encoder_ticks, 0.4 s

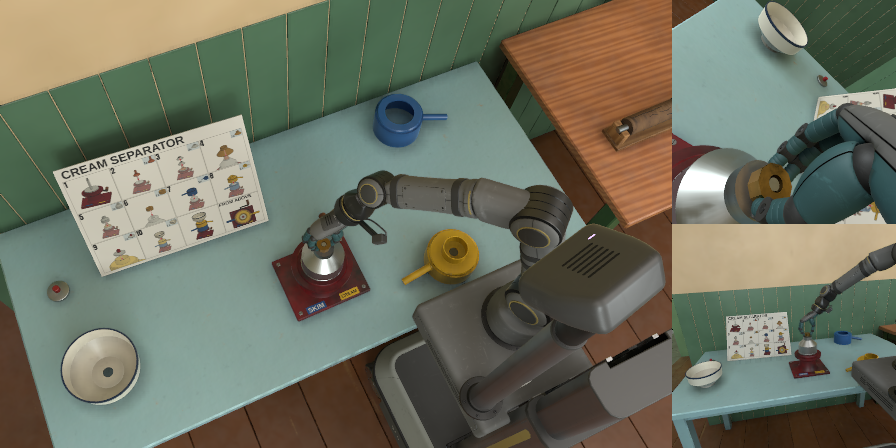R joints -23 12 16 111 35 34 -65, 357 330 926, -1 -2 -100, 22 98 -2, 22, tips 12 21 104, 17 56 105, 4 55 105. Torso joints 482. Base. Camera -139 610 2266, 36 -22 -91, -42 -90 5
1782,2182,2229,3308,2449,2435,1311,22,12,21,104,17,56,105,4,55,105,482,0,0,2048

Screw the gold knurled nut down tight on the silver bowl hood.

1400,2113,1947,3390,1898,2285,2282,7,15,41,98,17,41,100,4,46,101,481,0,0,2048
